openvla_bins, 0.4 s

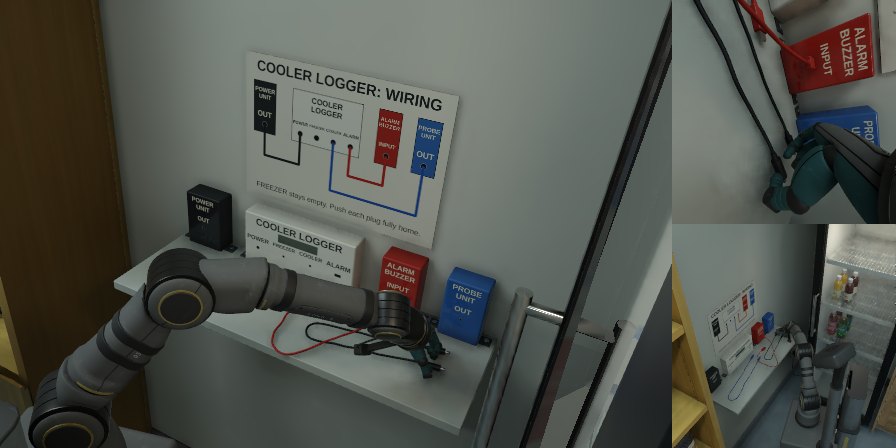R 175 255 1056, 38 86 33, 32 -46 83, 14, tips 14 21 91, 14 58 91, 5 36 62. Base. Camera 746, 7 -86 -51

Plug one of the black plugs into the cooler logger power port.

128 129 129 128 128 128 34 128 131 128 128 126 128 128 128 128 128 128 128
